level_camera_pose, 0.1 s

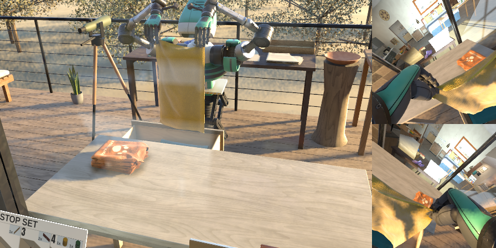R -167 424 1809, -1 99 -15, -27 -15 -95, 0, tips 15 40 124, 21 51 126, 3 48 126, -13 47 122, -28 49 109. L 48 429 1740, -12 99 -10, 30 13 95, 0, tips 15 -40 125, 21 -55 127, 3 -55 127, -12 -47 122, -27 -49 109. Base. Camera 1733, -2 45 89, 100 4 0
R458606702499599485473485405000t500500500i500500500m500500500r500500500l500500500 L512607685488599490530513595000t500500500i500500500m500500500r500500500l500500500 B500500500

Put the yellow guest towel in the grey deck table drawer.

R456608699499600492475492404000t506539477i497475487m503488493r500501500 L510609682489599496530507595000t506459477i498526488m502514493
